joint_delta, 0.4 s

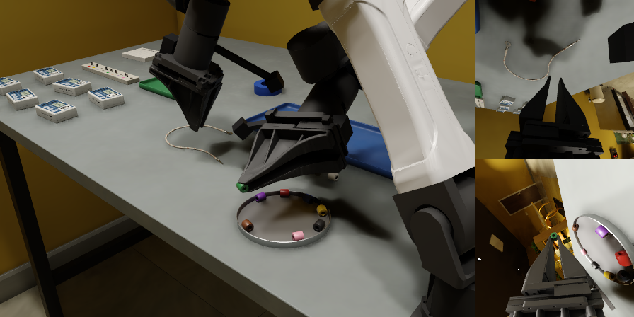R joints 61 48 85 -17 54 -96, 323 301 62, -16 92 -35, -12 -37 -92, 11. L joints 15 37 70 55 105 33, 519 195 57, 35 18 -92, -36 93 4, 17. Camera -32 698 358, 61 -65 -45, -75 -66 -5

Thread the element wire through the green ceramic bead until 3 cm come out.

R496519486490481442498 L500500504496500500500
